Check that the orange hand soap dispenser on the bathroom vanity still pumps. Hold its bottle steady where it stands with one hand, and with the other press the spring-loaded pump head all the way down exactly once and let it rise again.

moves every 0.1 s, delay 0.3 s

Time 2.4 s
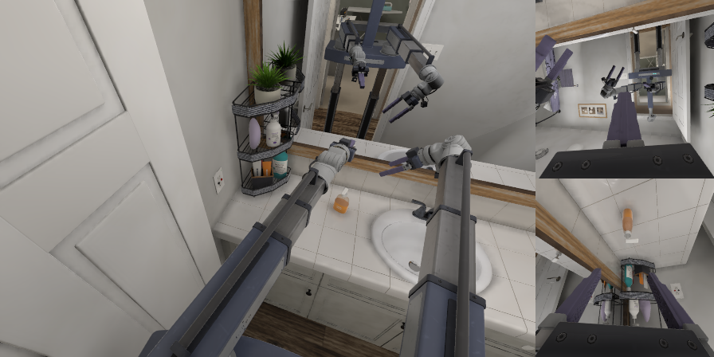C544 R618661434448575541435496424080e638614386 L582628438554522581417501555000e534614366

L504490498504500498500
L501495498
hold
hold
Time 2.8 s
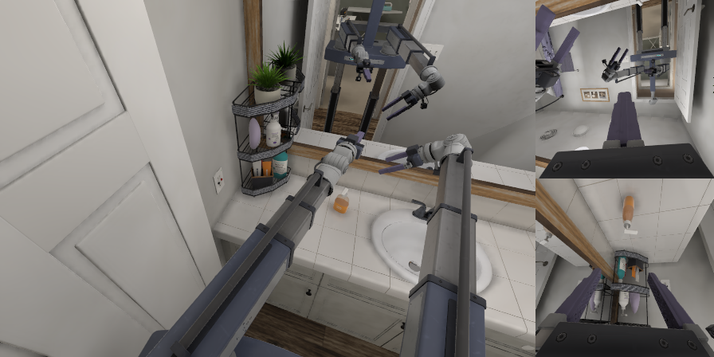C544 R617659435442571541442500418080e639614388 L586621437556511582418500557000e536614365

hold
hold
hold
R498498499
L498499499
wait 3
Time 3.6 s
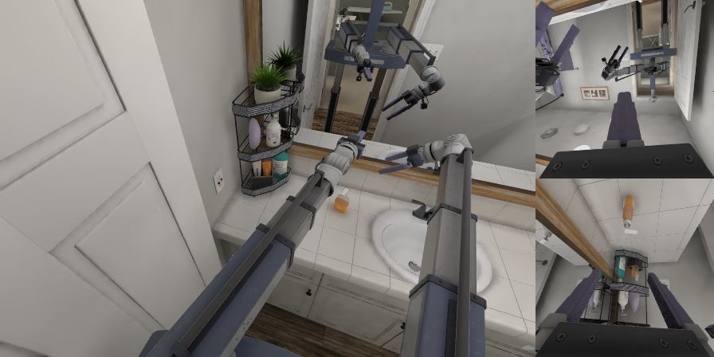C544 R616659435442571541442500418080e639614388 L586621436556510582417500556000e536614364

R499500499
R499503499 L499502499
R499507499e500508500 L499507499e500508500
R499511500e500513500 L499512499e500513500
R500515500e500517500 L499515499e500517501
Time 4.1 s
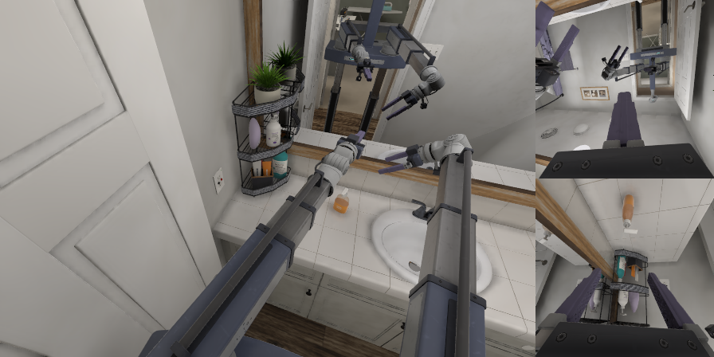C544 R616659435442571541442500418080e639614388 L586621436556510582417500556000e536614364

R500519499e500520500 L500519499e500520501
R499523499e499522500 L500523500e500522501
R499526499e498523501 L499527499e500523501
R499528500e498523502 L499528499e499523501
